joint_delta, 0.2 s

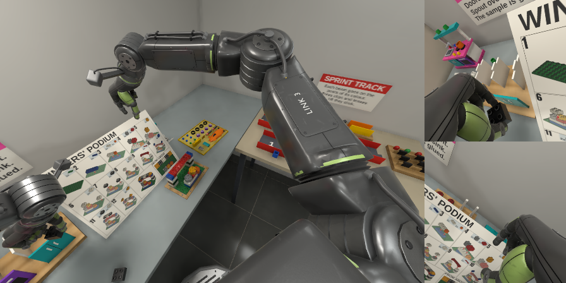R joints 112 17 -108 70 99 -53 23, 623 -23 1127, 0 -2 -100, 86 51 -1, 26, tips 15 18 124, 15 75 125, 6 43 75, -10 41 66, -21 39 60. L joints 89 47 -104 116 59 -106 139, 440 274 946, -1 0 -100, -33 -94 0, 14, tips 15 -27 124, 15 -66 125, 7 -45 63, -10 -42 56, -22 -42 51. Torso joints 461. Base. Camera 96 -40 1433, 62 -36 -70, -50 -87 0

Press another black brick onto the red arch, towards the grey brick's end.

R501500501500501499499501t500500500i500500500m500500500r500500500l500500499 L501413504474511496504486t504462484i507537482m500501501r500500500l500500500 B500500500
